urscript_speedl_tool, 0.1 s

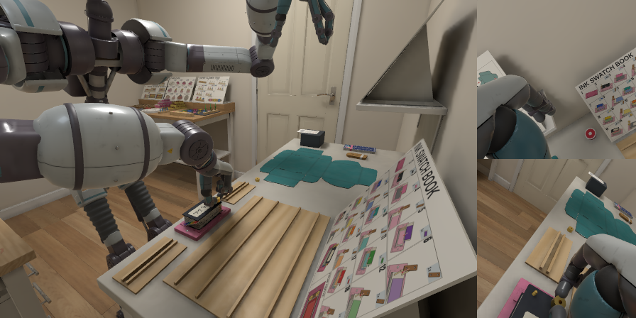R -69 364 595, 0 100 1, 54 0 84, 3, tips 24 42 133, 27 73 135, 9 56 78. L 168 -84 717, 0 100 0, -84 0 54, 119, tips 22 14 152, 30 -130 154, 6 -130 154. Base. Camera 412, -1 36 93, 100 2 0

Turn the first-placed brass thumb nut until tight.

speedl(in_tool([0.000, 0.000, 0.000, 0.00, 0.00, 0.00]), a=5) # right
rq_move(244) # right
set_thumb([-0.005, -0.045, 0.010]) # right
set_index([0.004, 0.048, 0.010]) # right
set_middle([0.000, 0.004, 0.019]) # right
speedl(in_tool([0.000, 0.000, 0.000, 0.00, 0.00, 0.00]), a=5) # left
rq_move(0) # left
set_thumb([0.000, 0.000, 0.000]) # left
set_index([0.000, 0.000, 0.000]) # left
set_middle([0.000, 0.000, 0.000]) # left
set_base([0.000, 0.000, 0.00])
